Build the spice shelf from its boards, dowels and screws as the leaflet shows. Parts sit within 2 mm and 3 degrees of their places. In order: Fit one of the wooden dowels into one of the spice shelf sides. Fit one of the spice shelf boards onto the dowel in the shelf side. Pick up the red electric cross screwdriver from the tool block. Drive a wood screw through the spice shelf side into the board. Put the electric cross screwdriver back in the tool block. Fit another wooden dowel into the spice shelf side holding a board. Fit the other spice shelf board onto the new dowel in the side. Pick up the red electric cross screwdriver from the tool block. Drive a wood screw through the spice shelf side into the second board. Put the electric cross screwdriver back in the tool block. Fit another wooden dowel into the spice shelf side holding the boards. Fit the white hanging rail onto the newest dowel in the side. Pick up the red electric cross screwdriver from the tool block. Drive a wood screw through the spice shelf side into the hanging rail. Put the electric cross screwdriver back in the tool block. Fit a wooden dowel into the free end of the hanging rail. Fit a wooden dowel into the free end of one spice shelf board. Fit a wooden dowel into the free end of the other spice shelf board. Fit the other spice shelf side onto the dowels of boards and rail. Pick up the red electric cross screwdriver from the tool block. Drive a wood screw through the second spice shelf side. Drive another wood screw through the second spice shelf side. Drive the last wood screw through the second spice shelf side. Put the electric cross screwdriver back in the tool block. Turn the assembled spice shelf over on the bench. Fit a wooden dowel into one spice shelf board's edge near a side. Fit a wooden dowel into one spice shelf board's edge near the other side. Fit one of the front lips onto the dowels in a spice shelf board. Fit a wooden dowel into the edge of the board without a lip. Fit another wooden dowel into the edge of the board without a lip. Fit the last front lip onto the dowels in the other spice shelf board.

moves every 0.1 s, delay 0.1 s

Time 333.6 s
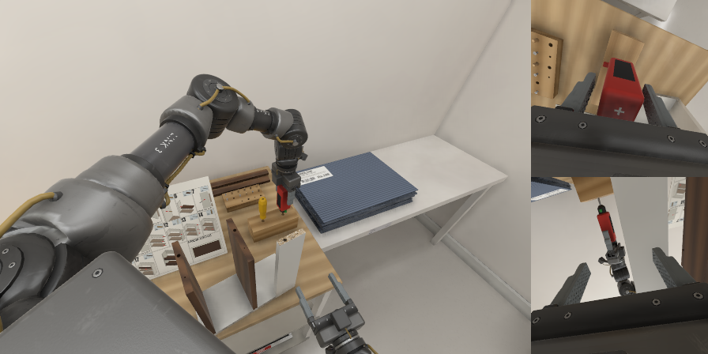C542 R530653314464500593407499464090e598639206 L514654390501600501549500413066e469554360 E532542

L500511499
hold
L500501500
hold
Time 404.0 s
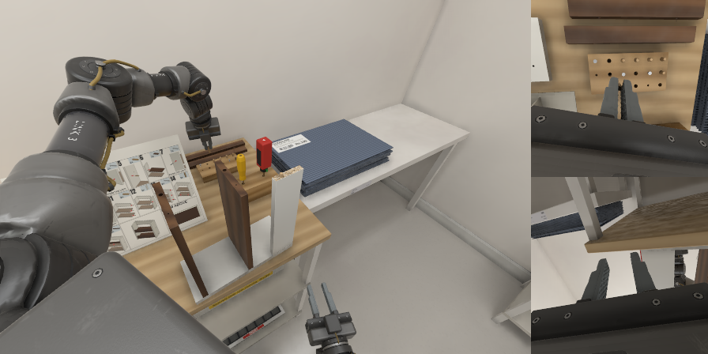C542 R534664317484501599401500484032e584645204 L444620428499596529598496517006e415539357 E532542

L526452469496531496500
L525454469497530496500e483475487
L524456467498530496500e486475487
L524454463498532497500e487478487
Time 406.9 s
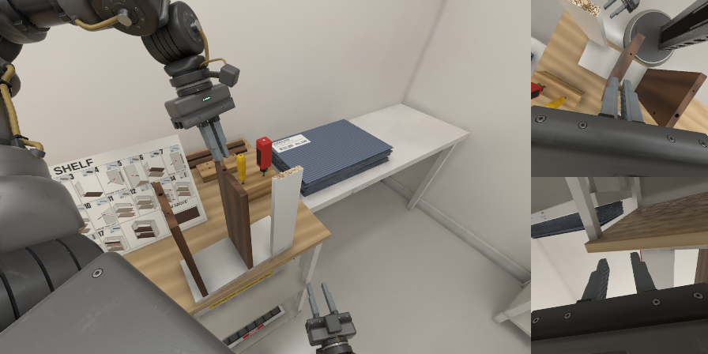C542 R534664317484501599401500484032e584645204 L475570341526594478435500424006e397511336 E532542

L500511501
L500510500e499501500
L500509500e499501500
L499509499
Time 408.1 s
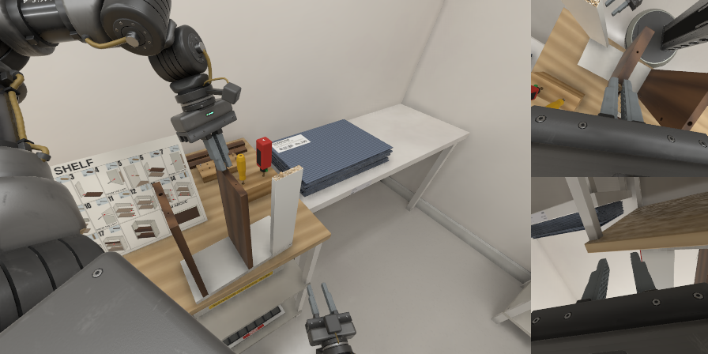C542 R534665317484501599401500484032e584645204 L476577342527594479435501424006e396514338 E532542

L499504500
L499503500
L499502500500500501510
L499502500500500500509
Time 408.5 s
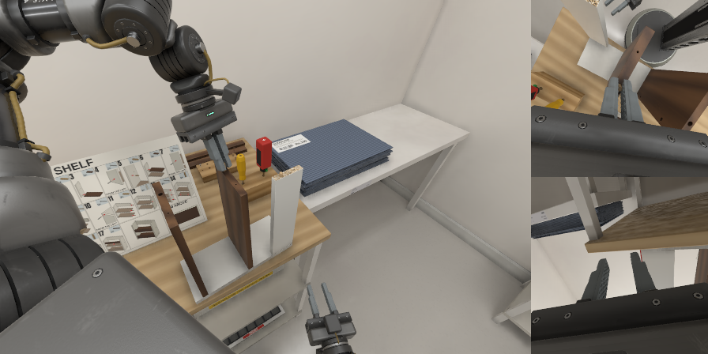C542 R534664317484501599401500484032e584645204 L476577342526594478435501424006e396513338 E532542

hold
hold
L500498500
L500495500
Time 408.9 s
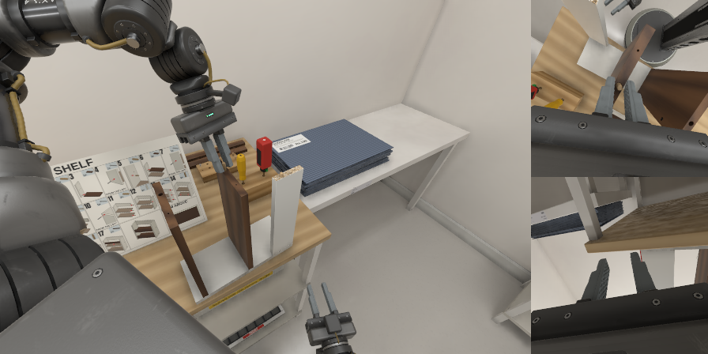C542 R534664317484501599401500484032e584645204 L475577342526594478435501424015e396514338 E532542

L500492500
L500490500
L501489500
L501493499
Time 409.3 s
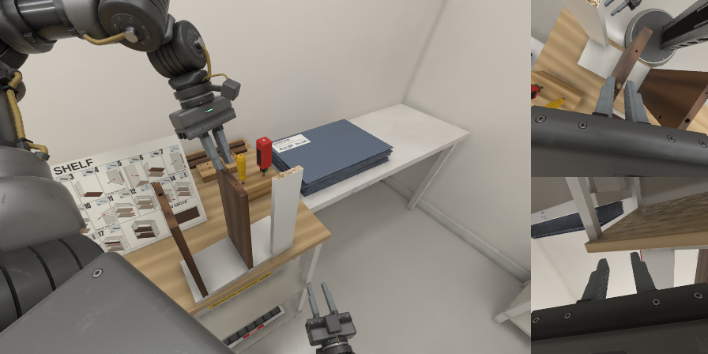C542 R534664317484501599401500484032e584645204 L475575342526594478435501424015e396513337 E532542

hold
hold
L500500500500500500485
hold
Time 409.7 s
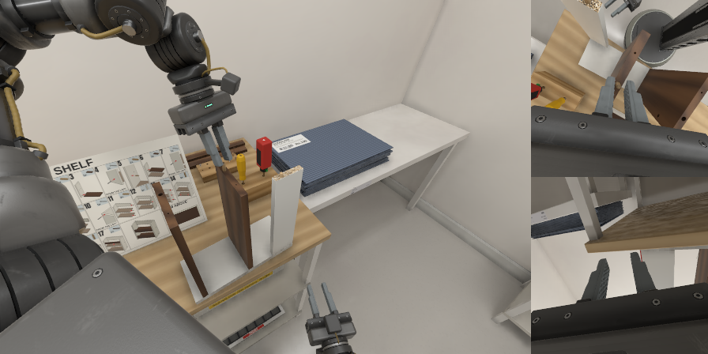C542 R534664317484501599401500484032e584645204 L476573342526594478435501424015e396512337 E532542

L500500500
hold
hold
L500502500
L500504500
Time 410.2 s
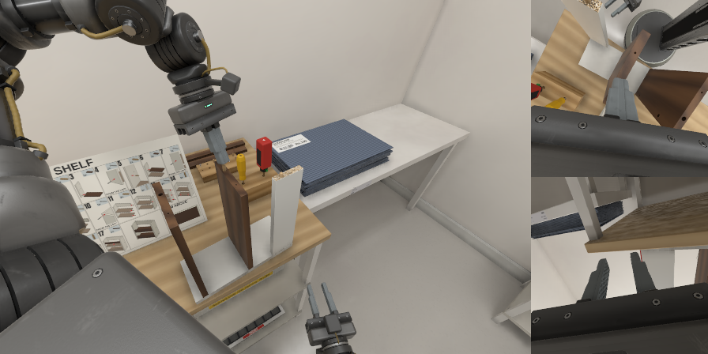C542 R534664317484501599401500484032e584645204 L476573342526594478435501424000e396512337 E532542

L500507500
L500511500
L499516500
L499519500
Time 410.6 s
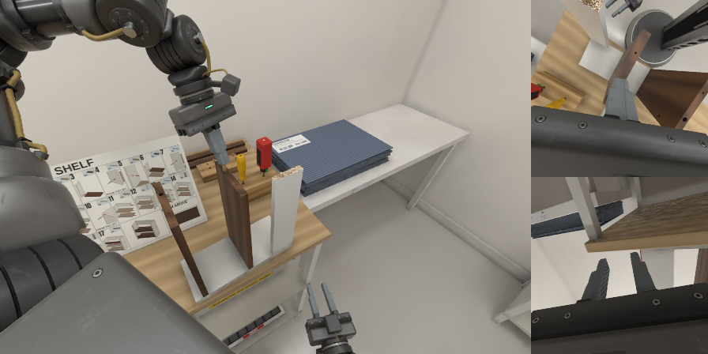C542 R534664317484501599401500484032e584645205 L476574342527594479435502424000e396513338 E532542

L499521500
L499522500
L499521500
L499520500499501502500
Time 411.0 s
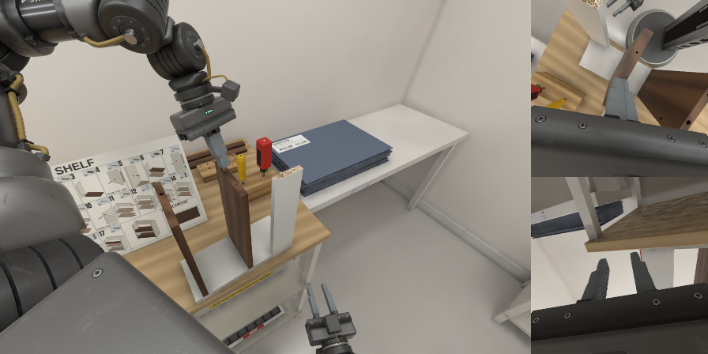C542 R534665317484500599401500484032e584645205 L476576343528594480435503424000e396514339 E532542

hold
hold
L499520501
L499521501
L499521501
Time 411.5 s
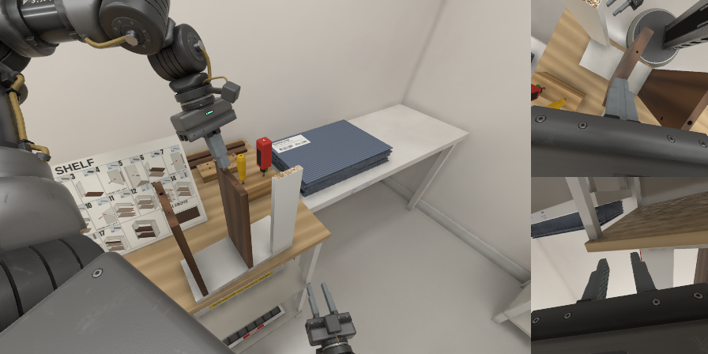C542 R534664317484500599401500484032e584645205 L476576343527594480435503424000e396514339 E532542

hold
hold
R508498499496498503500 L499519501
R518495495492495507500 L499516501
R534490489486492512500 L499509501
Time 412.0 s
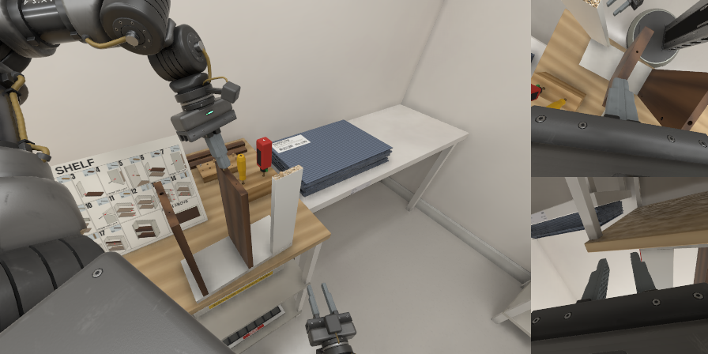C541 R534664317483502599401498483032e586645205 L476576343527594480435503424000e396514339 E532542

R544485484481488516500 L499502501e502495499
R552481481478487518500 L499494500e502492497
R556479480477486518500 L500487500e502490496
R557479479476486517500 L500483499
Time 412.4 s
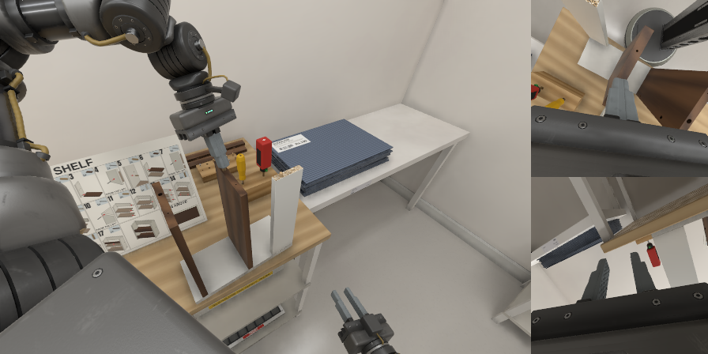C542 R550658310468519593407473473032e612631198 L475575342526594478435501424000e396513337 E532542

R558478480476486515500 L500486498
R558479481477487512500 L500493499
R560479483478488510500e536439499 L500498501
R560478485478490507500e528444502
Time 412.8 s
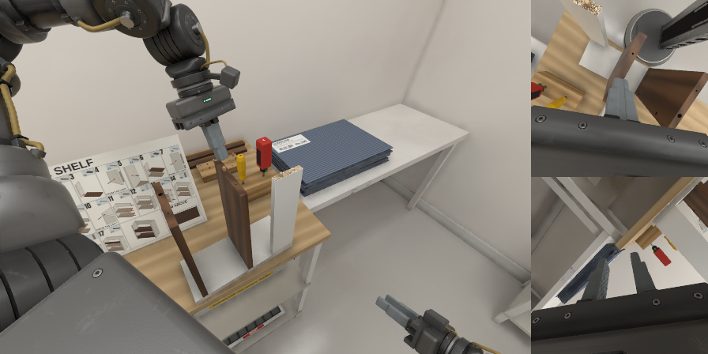C542 R573650302446538576421446471032e636604195 L475570342526594479435501424000e397510336 E532542

R561477486479492505500
R562477487481493502500
R563478488482495500500
R563478490484497496500
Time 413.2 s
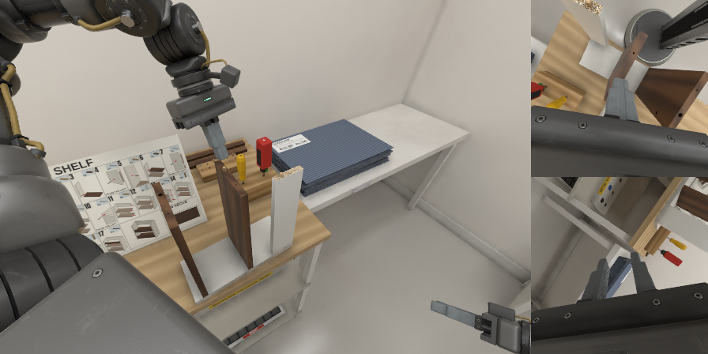C542 R601639295435554554428433480032e646581197 L475570342526594479435501424000e397510336 E532542

R564478492485499493500
R565478493486502491500
R566479494486504488500
R566480494487507486500e503463521
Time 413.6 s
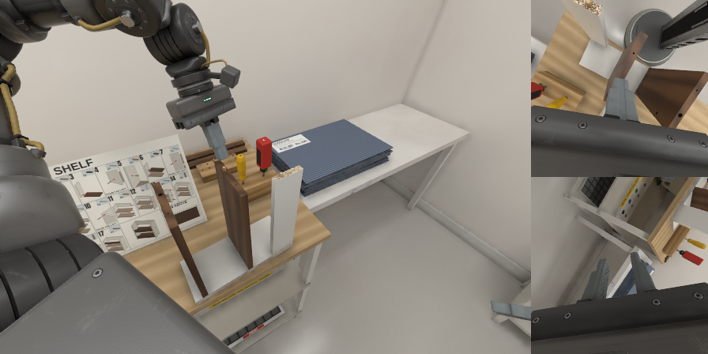C542 R624632292440567543423436492032e649571202 L475570342526594479435501424000e397510336 E532542

R568480495489510483500
R569480496490513481500
R570480496490516480500e498468514
R571481496491518479500e498467512
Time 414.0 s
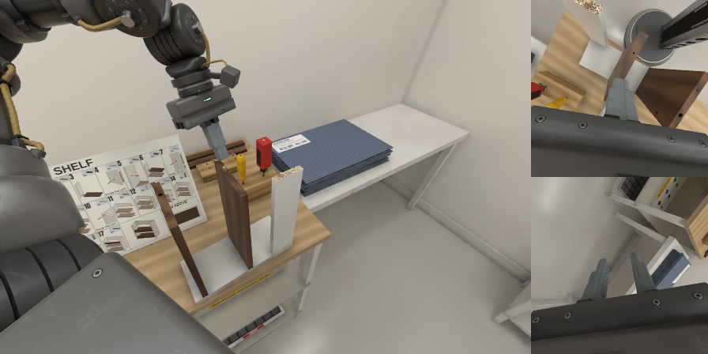C542 R651624290462584538412454512032e649558209 L475570342526594479435501424000e397510336 E532542

R572481496492521478500e497475513
R572481496493523478500e497482513
R567483496494523479500e496484515
R553487495495520483500e496488513
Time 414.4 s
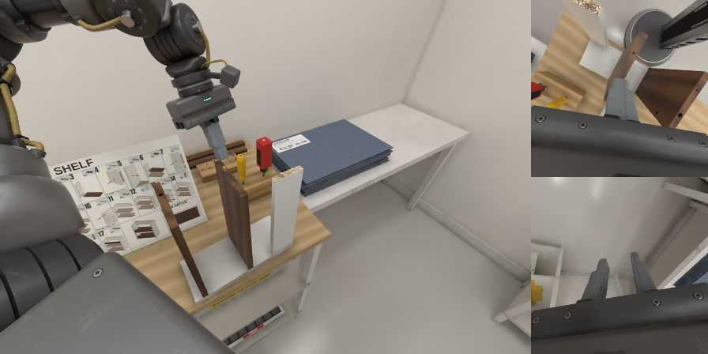C542 R683615288502595533412486545032e648546215 L476570342526594479435501424000e397510336 E532542

R536491497497514488500e497493511
R519495499498508493500e498497507
Re499499503
hold
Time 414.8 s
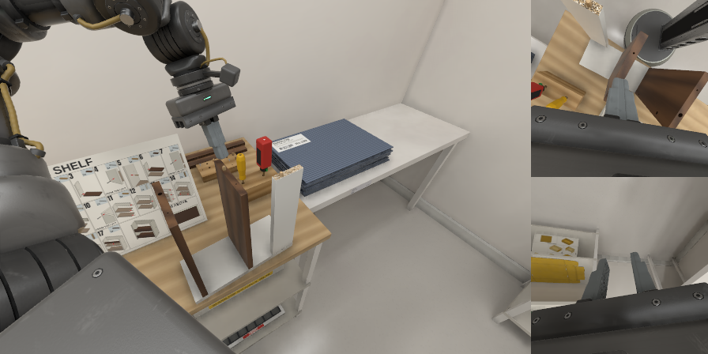C542 R695611286520594527420500559032e647543218 L475570342526594479435501424000e397510336 E532542

hold
hold
B500500501
B502500508
B506500523
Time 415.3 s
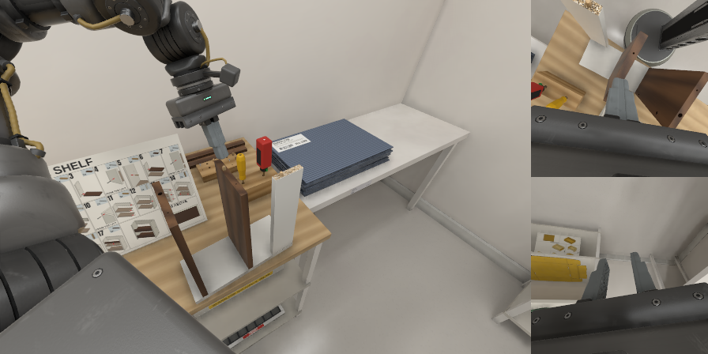C542 R696611286521594527420501560032e647543219 L475570342526594479435501424000e396510336 E532542

R499500502 L499500501 B509500539
R499500505 B512501552
L497501502 B515501562
R498499503500499500500 B517501567
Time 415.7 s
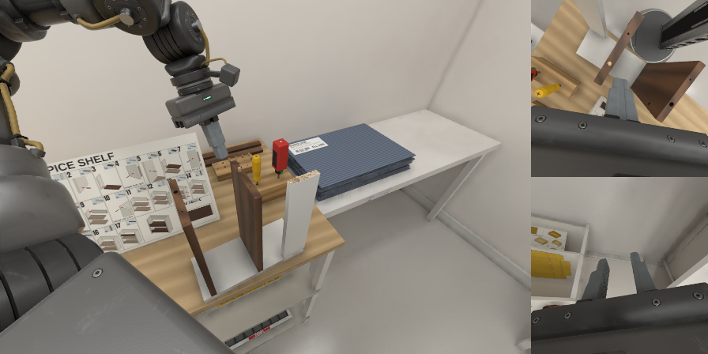C542 R695612287521594527420500560032e647543219 L475569342526594479435501424000e397510336 E532542

L499500500500499500500 B517501569
L500500499 B516501567
B514501560
B512501550
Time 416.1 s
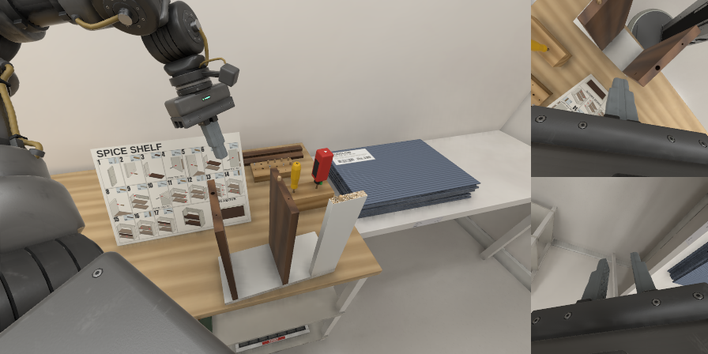C542 R695611287520594527419500559032e647543222 L475570342526594479435501424000e394510334 E532542

R500499498 B509500538
L501499499 B506500522
R502500496 B502500509
R502500496500501500500 L502499498500501500500 B500500507
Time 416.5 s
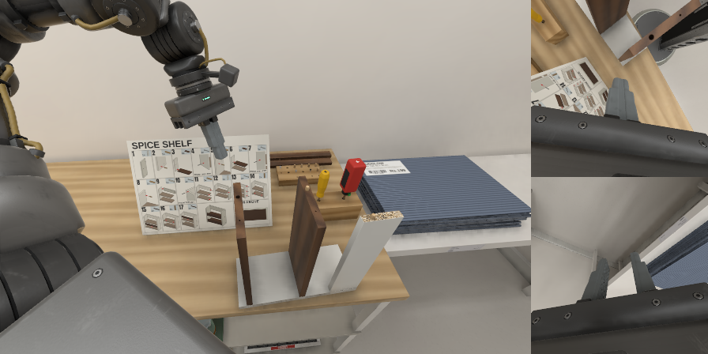C542 R695611287520594527419501559032e647543218 L475570342526594479435501424000e397510335 E533542

R501500497 B500500515
B500500526
R498499503 B500500535
R498499503 B500500543
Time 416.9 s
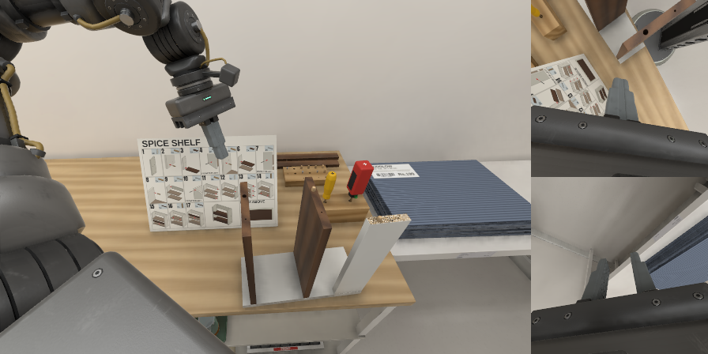C542 R695612287520594527420500560032e647543219 L475569342526594479435501424000e396510337 E532542

R499499502 L498500500 B500500551
R499500500 B500500558
R499500500 B500500565
R499500501500499500500 L499500500500499500500 B500500570
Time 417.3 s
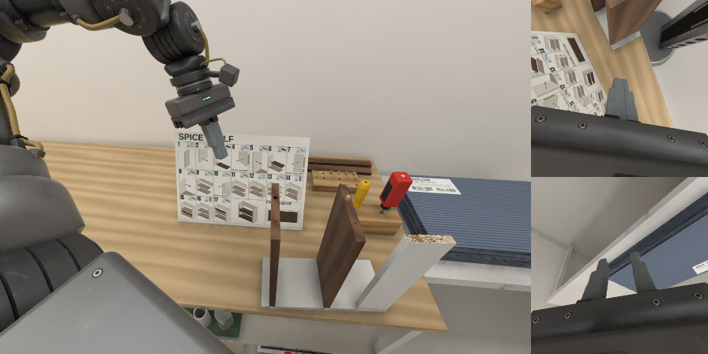C542 R695611287520594526420501560032e647543219 L475570342526594478435501424000e396510336 E532542

B500500574
R499499501 B500500577
B500500580
B500500581
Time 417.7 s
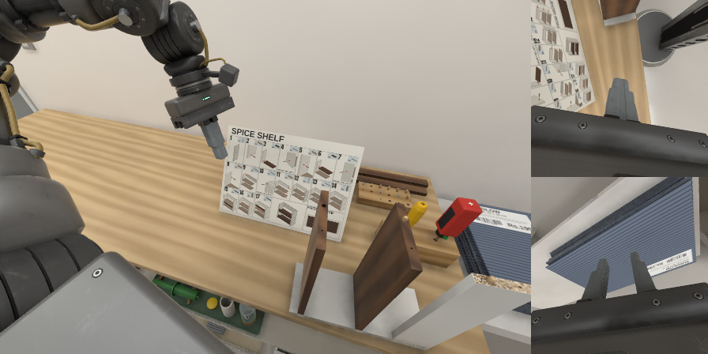C542 R695611287520594527419501559032e647543224 L475570342526594478435500424000e393510333 E532542

L499500499 B500500581
B500500581
B500500579
B500500574
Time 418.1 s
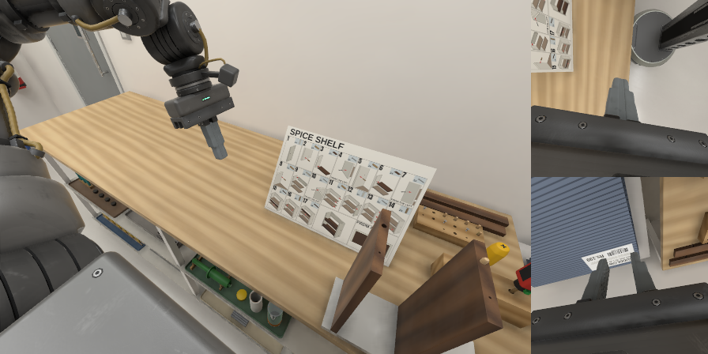C542 R695611287520594527419501559032e647543224 L475570342526594479435501424000e393510333 E532542

B500500571
B500500564
B500501559
B500501552
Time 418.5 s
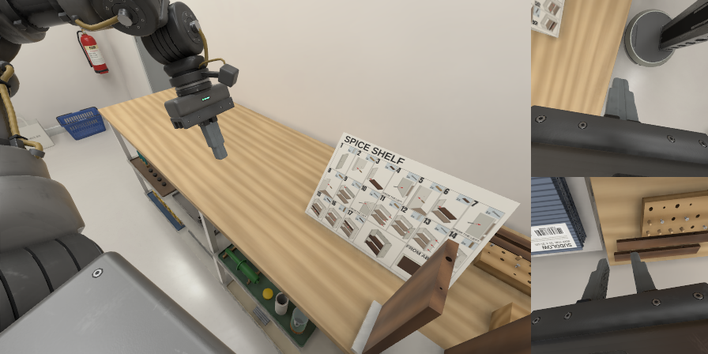C542 R695611287520594527419501559032e647543222 L475570342526594479435501424000e394510334 E532542

R500500499 L501499500 B500501544
R500500498 B500501536
R501500498 B500501527
L501500499 B500501517
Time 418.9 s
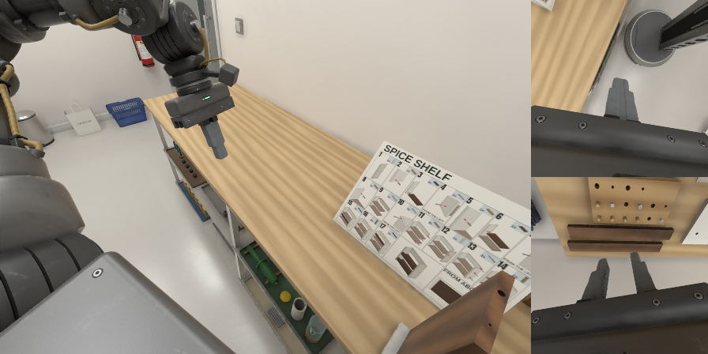C542 R695611287520594526419501559032e647543219 L475570342526594479435501424000e397510336 E532542

R502500497500501500500 L502500499500501500500 B500501507
hold
hold
R500500500
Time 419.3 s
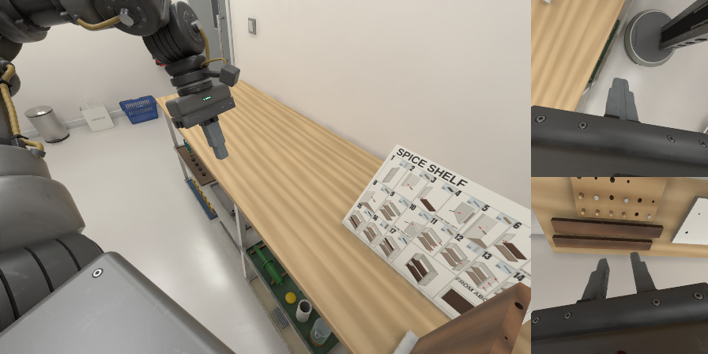C542 R696611286521594526420501560032e647543218 L475570342526594478435501424000e397510336 E532542

hold
hold
B500500500 E495500
E478500
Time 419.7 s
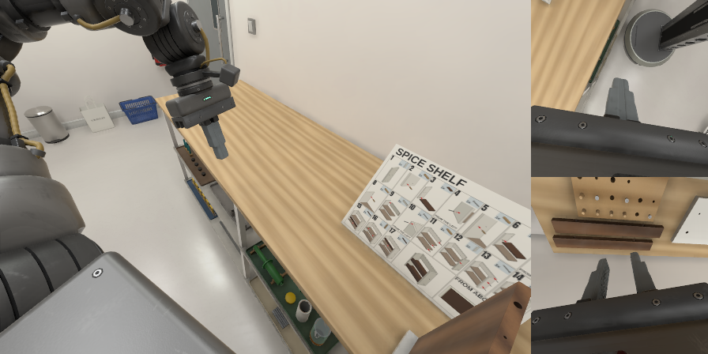C542 R696611286521594526420501560032e647543218 L476570342526594478435501424000e397510336 E532542

E451500
E418500
E388500
E365500
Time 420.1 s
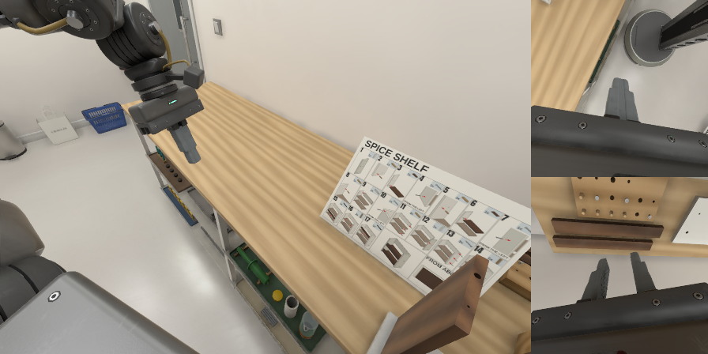C542 R683611319516594529411501545032e647543244 L457570336529594483448501414000e380510317 E523542

E352500
E347500
E353500
E370500
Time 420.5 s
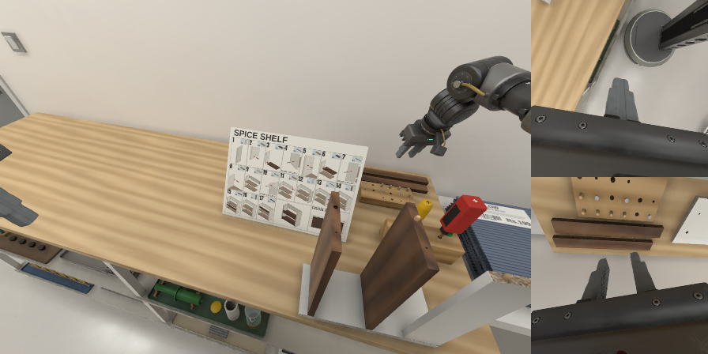C542 R582611417493594533402501478032e603543336 L397570285533594506515501401000e351510222 E483542

E396500
E429500
hold
hold
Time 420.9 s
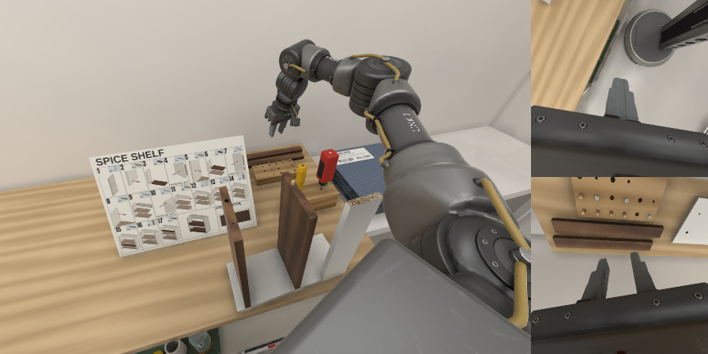C542 R500611435481594527419501441032e551543369 L383570240528594519553501415000e366510164 E459542

hold
hold
hold
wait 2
R498507499500500500490
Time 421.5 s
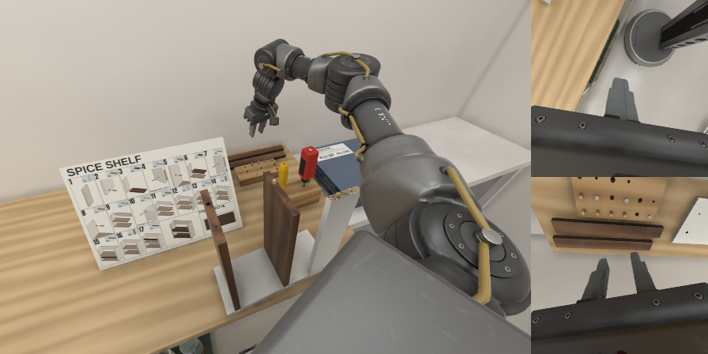C542 R488611435479594526423501436032e543543372 L383570234527594520558501419000e370510156 E456542

R495517499500499500500
R489534498
R485546497500498501500
R482554496500498501500
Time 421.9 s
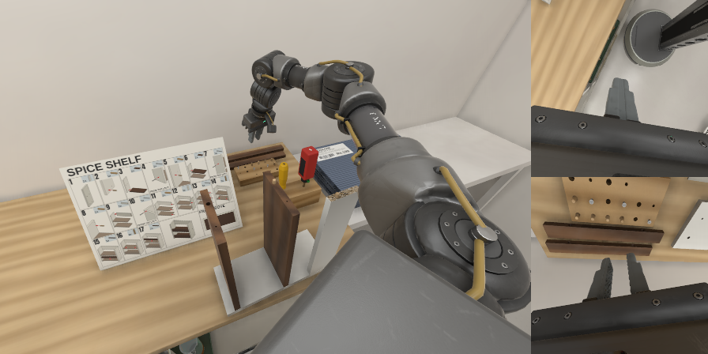C542 R484623434479594526424501435022e540550372 L383569234527594520558501419000e370510156 E456542

R483553497500498501500
R487540497501498501500
R492526498
R496511499500499500500
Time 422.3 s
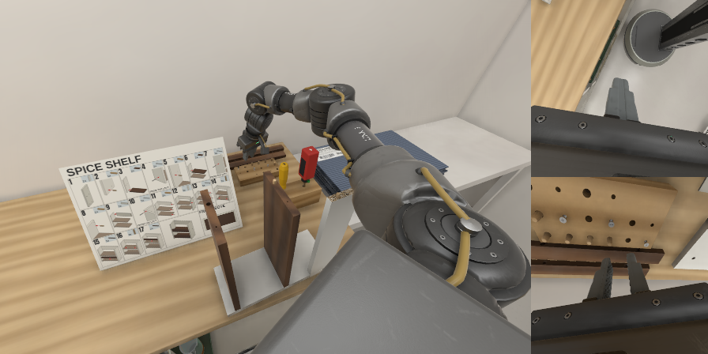C542 R479639433477594525426500433022e536559372 L383570234527594520558501419000e370510156 E456542

hold
R500500499500500500500
hold
hold
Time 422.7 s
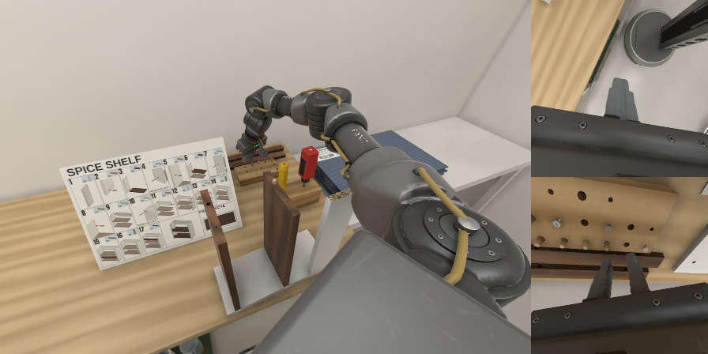C542 R479641433477594525426500433022e535560372 L383570234527594520558501419000e370510156 E456542

hold
R503500501
R507500502
R510500502
R510500501
